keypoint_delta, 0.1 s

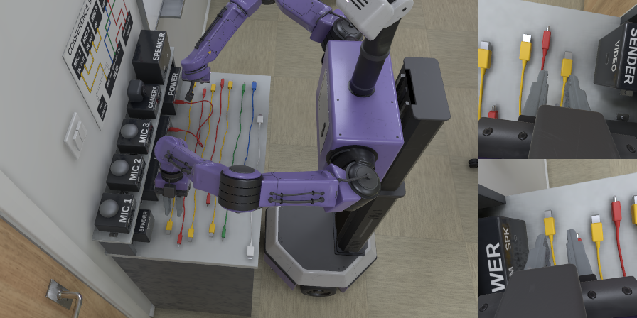R -166 1206 1046, -8 86 50, 99 11 -3, 26. L -213 1207 526, -6 87 -50, -99 1 13, 26. Base. Camera 1271, -1 86 51, 100 1 0

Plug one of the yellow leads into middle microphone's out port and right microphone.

R481511503505501503505500500 L481512499503500498504501502 B500500500
